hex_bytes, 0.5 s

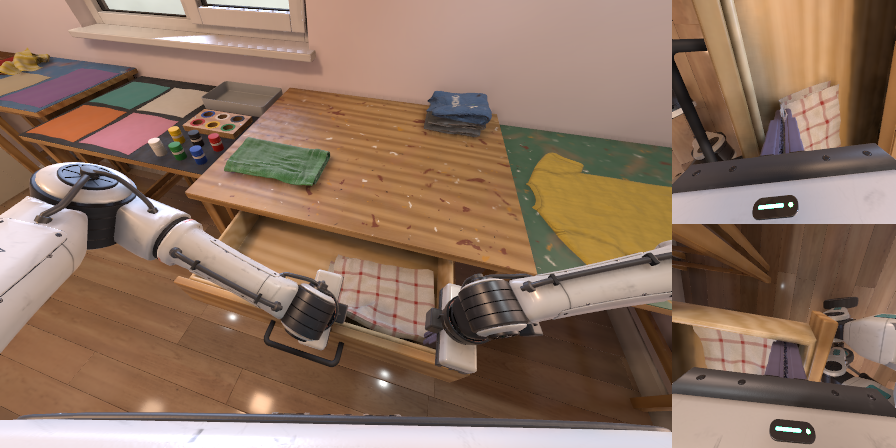R 205 564 140, 3 99 10, -28 10 -95, 3. L -9 573 219, 11 92 38, 26 -40 88, 4. Base. Camera 1303, 0 77 63, 100 0 0

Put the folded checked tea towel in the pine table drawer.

8048088007B77FC7FFDC98057FB7F09667F2806D99800800800
